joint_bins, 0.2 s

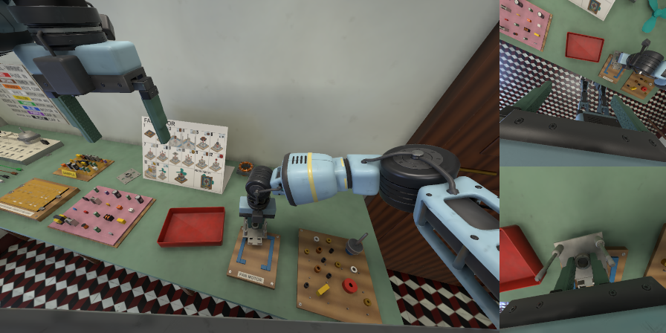R joints 103 11 -112 87 -88 65 -104, 446 -7 62, -5 5 -100, 0 -100 -5, 27. L joints 130 44 -74 108 118 -115 72, 377 212 463, 0 0 -100, 0 -100 0, 110. Torso joints 479. Base. Head 2 42. Camera 145 2 607, 74 3 -67, 3 -100 0

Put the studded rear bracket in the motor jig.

128 128 128 129 128 128 129 50 128 129 129 129 129 128 128 255 128 126 130 126 128 128
